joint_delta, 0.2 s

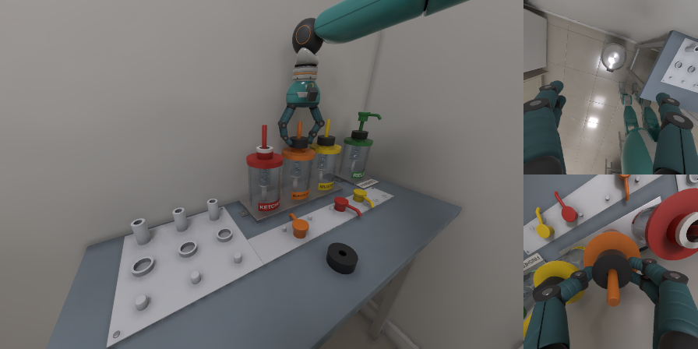R joints 82 92 -81 88 102 -78 -38, 451 -492 186, 0 -1 -100, 61 79 -1, 44, tips 0 -30 145, 12 31 146, -12 30 146. L joints 116 74 -86 88 -68 97 -51, 489 290 370, 0 0 -100, 0 -100 0, 126, tips 0 75 145, 12 -74 147, -12 -74 147. Torso joints 473. Base. Head -45 24. Camera 173 -65 296, 65 -64 -41, -70 -71 0

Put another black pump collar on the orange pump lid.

R496499501500500502782485t500536484i500468489m500470490 L500499500499500500500500 E501500
